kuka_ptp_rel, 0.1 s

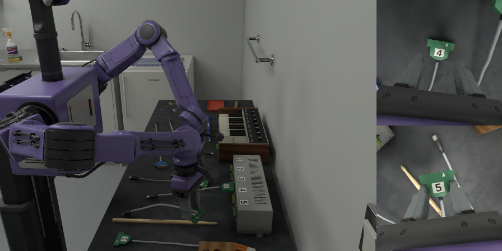R joints 110 45 60 110 69 83 60, 484 -177 98, 8 -3 -100, -37 -93 0, 39. L joints 130 8 27 106 119 40 40, 482 113 58, 9 -1 -100, -10 -100 0, 55. Torso joints 735. Base. Camera 579 -1023 707, -11 92 -38, 99 11 -2

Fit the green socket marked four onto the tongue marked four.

R: PTP_REL {A1 0.06, A2 0.01, A3 0.02, A4 0.02, A5 0.03, A6 0.06, A7 -0.03}
R: GRIP(0.5)
L: PTP_REL {A1 -1.12, A2 -0.91, A3 -0.69, A4 -0.47, A5 0.27, A6 -1.50, A7 0.67}
